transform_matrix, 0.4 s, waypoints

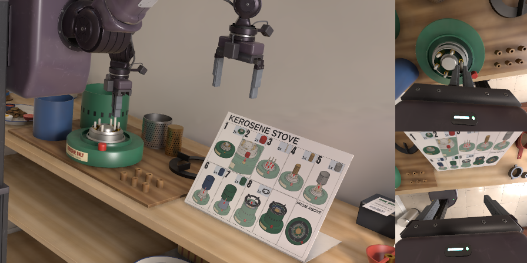R 390 -364 399, 0 0 -100, 0 -100 0, 110. L 468 175 173, 0 0 -100, -26 -97 0, 7. Base. Camera -718 -1236 703, 72 63 -29, 68 -72 12
right matrix: 1.000 0.001 -0.002 0.390 0.001 -1.000 0.002 -0.364 -0.002 -0.002 -1.000 0.399; gripper: 0.110
left matrix: 0.967 -0.256 0.000 0.468 -0.256 -0.967 -0.003 0.175 0.001 0.003 -1.000 0.173; gripper: 0.007
base: 0.000 0.000 0.000

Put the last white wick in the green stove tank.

right matrix: 1.000 0.001 -0.003 0.390 0.001 -1.000 0.002 -0.364 -0.003 -0.002 -1.000 0.399
left matrix: 0.967 -0.256 0.000 0.468 -0.256 -0.967 -0.003 0.176 0.001 0.003 -1.000 0.135
